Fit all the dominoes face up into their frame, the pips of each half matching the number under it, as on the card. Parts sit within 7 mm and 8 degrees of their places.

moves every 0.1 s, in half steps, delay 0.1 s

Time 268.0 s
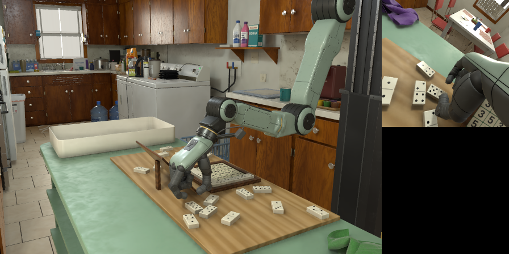C513 R500603471504600494414501448016t522532629i523581631m508552590r487549580e590562542

R506530496
R505526498
R503514499
R501512498
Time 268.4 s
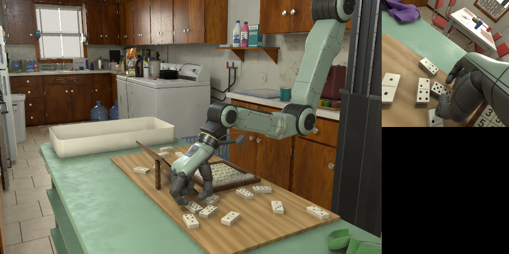C513 R501607470504600494414501449016t522532629i523581631m508552590r487549580e591563542

R501514498
hold
R500502500
Rt500501500i500498499
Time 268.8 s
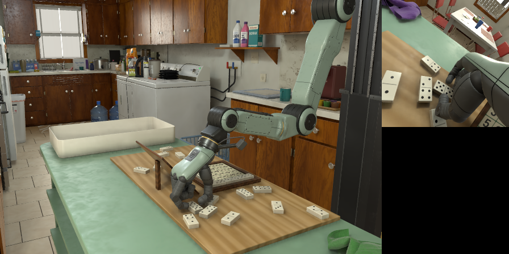C513 R501610470504600494414501449016t522532629i523581631m508552590r487549580e592563543

Rt500505500i501494499
hold
Ri500495500
Ri500495500
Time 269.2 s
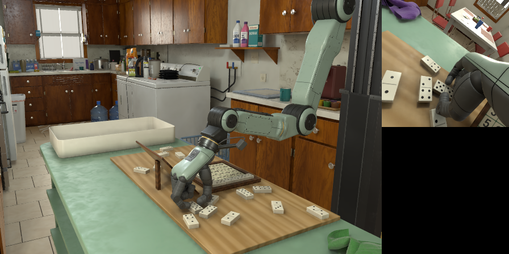C513 R501610470504600494414501449010t522535629i524576630m508552590r487549580e592563543

Rt500499499i500499499m500500499r500500499
R500500500503500499500t501501498i501497498m500500497r500500496
Rt501502498m501500496
R500498500500500500500t501504499i501496499m501500496r500500496
R502486501t500504499m500500496r500500497
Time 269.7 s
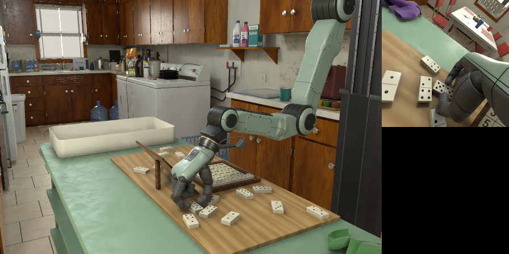C513 R501609470505600495414502449010t523535628i524576630m508552587r487549577e591563542

R504470501500502500500m500500496r500500497
R510464508500512500500i500495498m500500496r500500497
R516468515502522501500m500500496r500501497
R522476521502528501500
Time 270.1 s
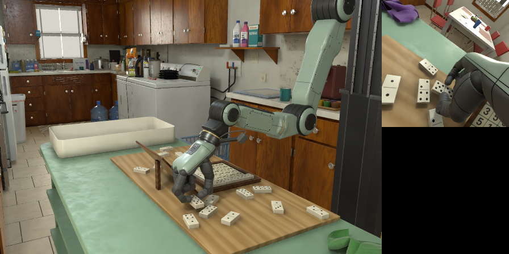C513 R502604471504600495412501452009t523535629i524575631m508552582r487549573e592563542

R524484527502532501500m500500496r500501497
R524490531503534499500
R523494535503536499500m500501498r500501497
R522496537502536501500
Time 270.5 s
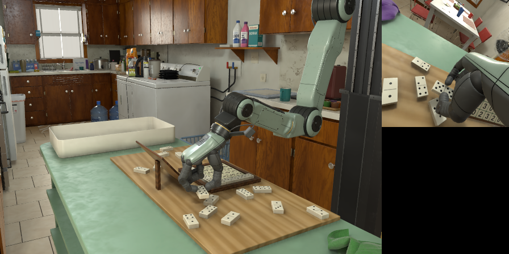C513 R507600477503600495403501474009t523535629i524575631m508552577r487550570e598565544

R522496538500536500500m500502499r500502498
R518496541500536500500
R518496543500536500500
R517496545501536498500
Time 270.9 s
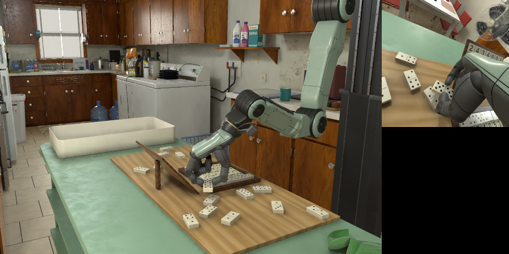C513 R512599485501600494400501502010t523535629i524575631m508554576r487552567e603567547

R515498544501536498500
R515498544500536500500
R515498544500536500500
R515498544500536500500
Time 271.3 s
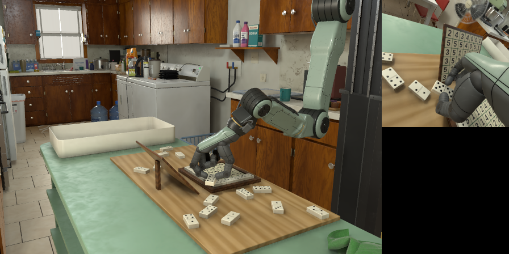C513 R515598495499600493405501530011t523535629i524575631m508554576r487552567e607568550

R515500544500536500500
R515500544500536500500
R514500542502536501500
R515504540502536501500
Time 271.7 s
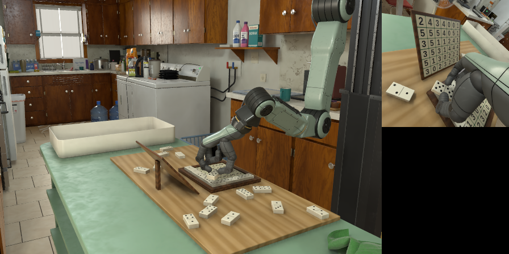C513 R519598505496600493417501555011t523535629i524575631m508554576r487552567e609568552

R516506536501536498500
R515508534501534498500
R514508529501530498500
R512510524503526499500
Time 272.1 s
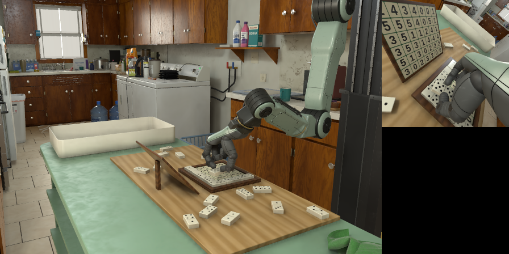C513 R522599514494600494435501576011t523535629i524575631m508554576r487552567e609568552

R511510517503522499500
R508510512501516498500
R505508510501512498500
R502504505
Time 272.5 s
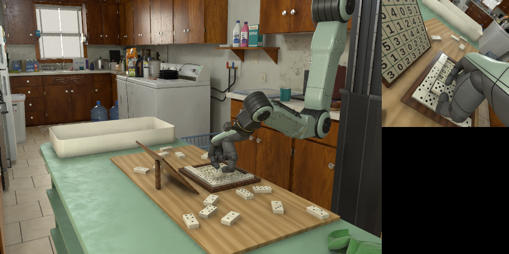C513 R524601518494600496449501586011t523535629i524575631m508554576r487552567e608568552

hold
R500500500
hold
hold
R500502500497500503500
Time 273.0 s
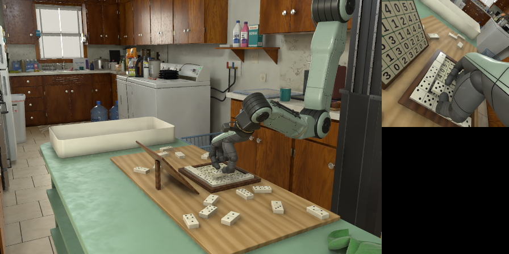C513 R525602519494600496451501587011t523535629i524575631m508554576r487552567e608568552

R500502500493498506500
R501502503493496508500
R501502503495498509500
R499502502495500507500
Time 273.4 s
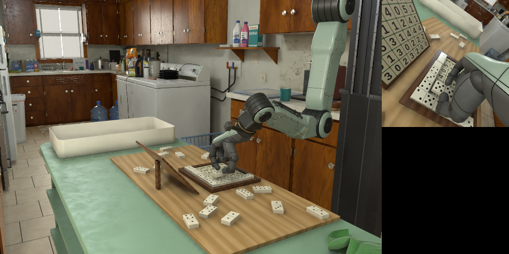C513 R525602519490599492450502586011t523535629i524575631m508554576r487552567e611569554

R500504500
R500512500t499504498i501495498
R500516500
R498514495
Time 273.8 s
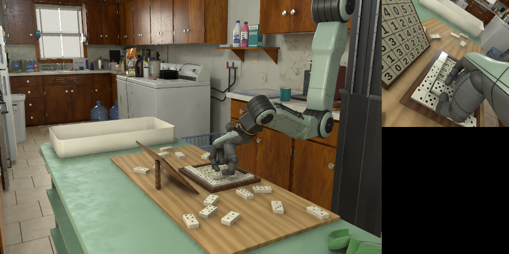C513 R524604519488599490450502587010t522535629i524575631m508554576r487552567e612569555

R495510492
R496508494
R499506497
R500504500
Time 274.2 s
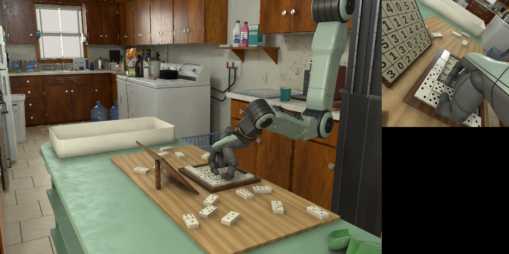C513 R524606518488599490450502587010t522535629i524575631m508554576r487552567e612569555

R500502500t500503499i501496499
R500498500t500501500i500499500
R500496500t500499500i500501500
R500490500
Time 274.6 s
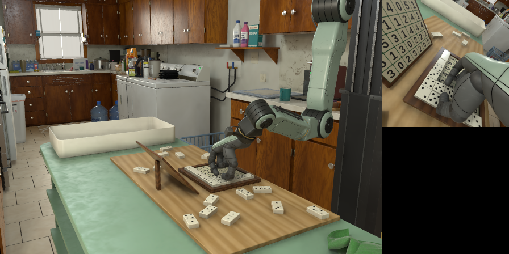C513 R524606518488599490450502586011t522535629i524575631m508554576r487552567e612569555

R500484500t500498500i500502500
R500488500t500496500i499505500m500499505r500498505
Rt500497500m500498509r500497507
Rm500498509r500497509
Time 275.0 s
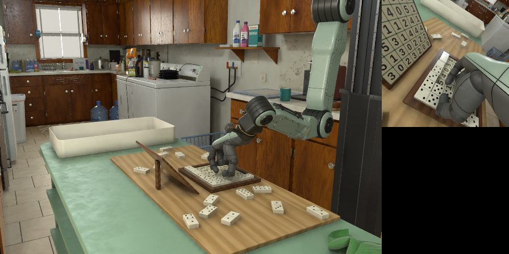C513 R524604518488599490450502586015t522532629i523579631m508554578r487551570e612569555

Rm500500507r500499507
R500498500500498500500m500500505r500499505
R501494498500494500500r500500503
R503490497500490500500m500500502
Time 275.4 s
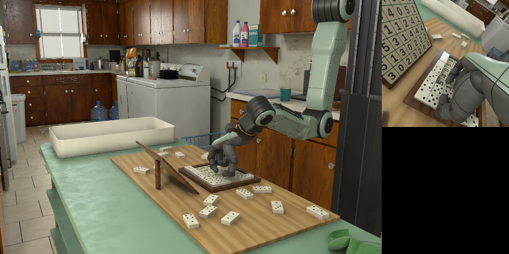C513 R524604518488599490449502586016t522531629i523581631m508552588r487548578e612569555

R505490493500484500500r500500501
R506494490500478500500
R509496488502472501500
R510494487500468500500
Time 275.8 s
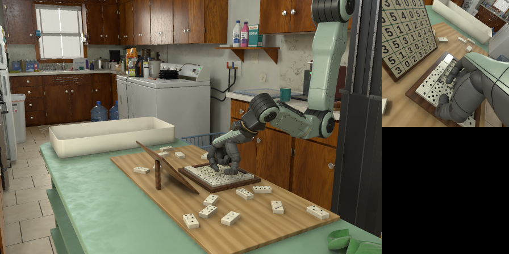C513 R525602516490599489437502578016t522531629i523581631m508553589r487548580e614569556

R510496485500464500500
R510496485500464500500
R512498485500464500500
R510498485499464502500
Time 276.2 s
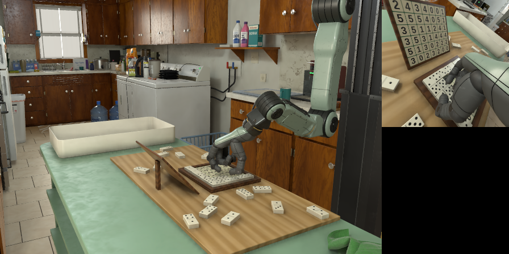C513 R527601512493599487418502558016t522531629i523581631m508553589r487548580e618570561

R510498485499464502500
R511498483498464499500
R511500483498464499500
R508500484500464500500
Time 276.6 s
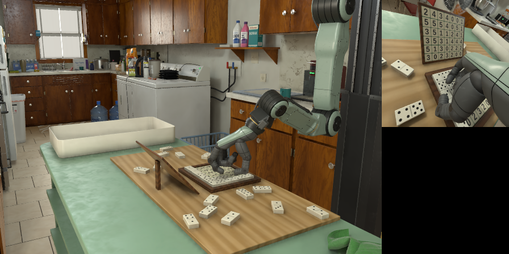C513 R530601508497599486405502532016t522531629i523581631m508553589r487548580e623570565

R510500485500464500500
R511502483500464500500
R511502483500462500500
R510502485497464501500
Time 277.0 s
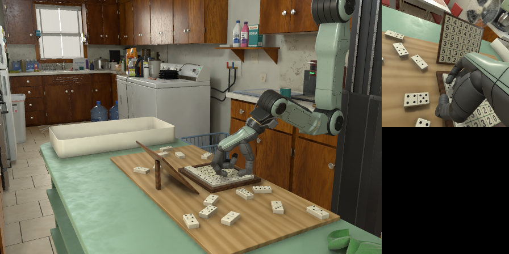C513 R532601505501599486400502504016t522531629i523581631m508553589r487548580e626569567

R510502485497464501500
R511502483500464500500
R508502484500466500500
R508502486498470499500
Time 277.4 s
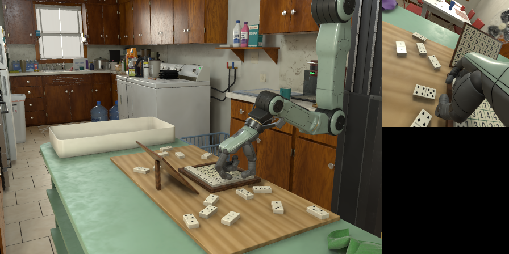C513 R535602501504599487403501476016t522531629i523581631m508553589r487548580e628569568

R507502488498474499500
R506504490500478500500
R505504491500484500500
R504502495500488500500
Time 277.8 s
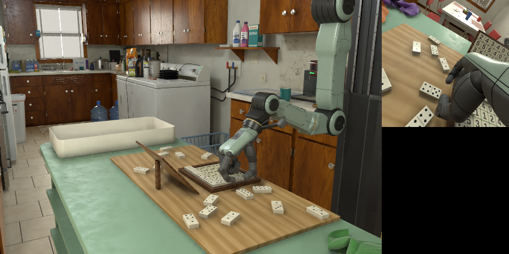C513 R536602498507599488409501458016t522531629i523581631m508553589r487548580e627569567

hold
R500502500
hold
hold
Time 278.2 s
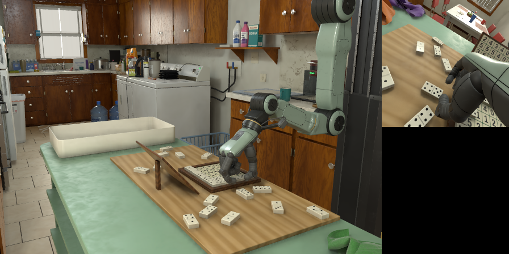C513 R537603498508599488411501454016t522531629i523581631m508553589r487548580e627569567

R508514484498500499500
R517528472
R512524479
R503512493
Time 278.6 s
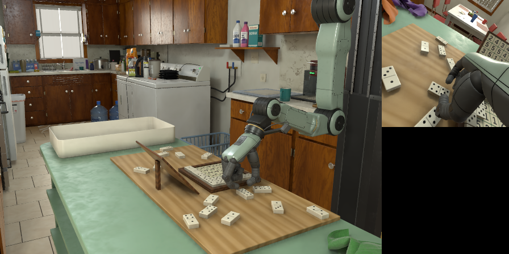C513 R539607494508599487411501454016t522531629i523581631m508553589r487548580e627569568

R501510496
R504514495
R504510495
hold
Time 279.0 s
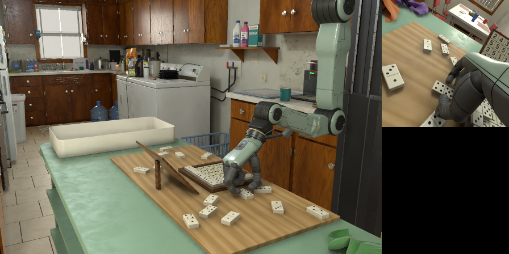C513 R540609493508599487411501454016t522531629i523581631m508553589r487548580e628569568

hold
Rt500502500i500498500
Rt501505500i501495500
Ri501495500
Ri501494500
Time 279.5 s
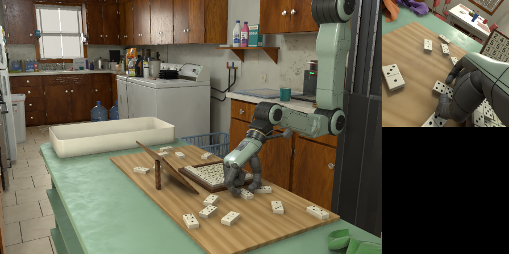C513 R540609493508599487411501454014t522533629i523579631m508553589r487548580e628569568

Rt500502500i500495500
Rt500498499i500499499
Rt500500498i500497498m500500499r500500499
Rt501503498i501496497m500500496r500500496
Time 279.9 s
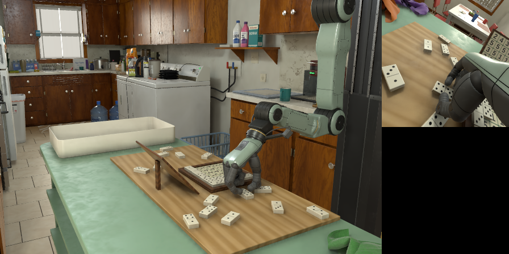C513 R540609493508599487411501454010t522534629i524575631m508553589r487548580e628569568

R500498500
R498486499t500505499i501495499m500500496r500500496
R498472499500502500500i501495498m500500496r500500497
R497468497500510500500m500500496r500500497
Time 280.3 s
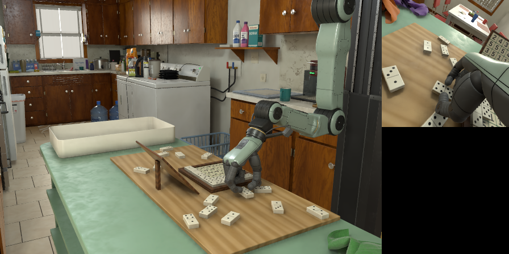C513 R539607493508599487411501455010t523535629i524575631m508553584r487548575e628569568

R493468491500518500500t500504498m500500496r500500497
R491474486500526500500m500500496r500501497
R489480485500530500500
R489486485500532500500m500500497r500501497
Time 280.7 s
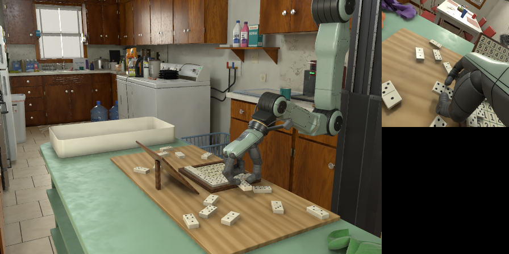C513 R538601491505599486405501470010t523535629i524575631m508553579r487549571e625569567

R489490483500534500500
R488492482500534500500m500501498r500501498
R488494482500534500500
R488496482500534500500m500501499r500502499
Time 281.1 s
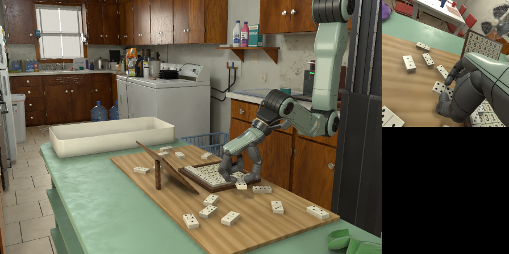C513 R535599487502599484400501495010t523535629i524575631m508553576r487550568e620570562

R488498482500534500500
R488500482500534500500
R488502480501534498500
R488504480501534498500
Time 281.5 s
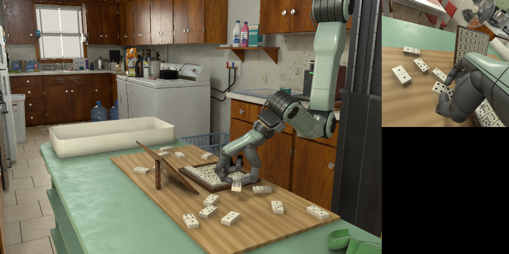C513 R532599483497599484403501522010t523535629i524575631m508554576r487552568e615569555

R488504482502534501500
R489508483502532501500
R489510483500532500500
R489512483500530500500
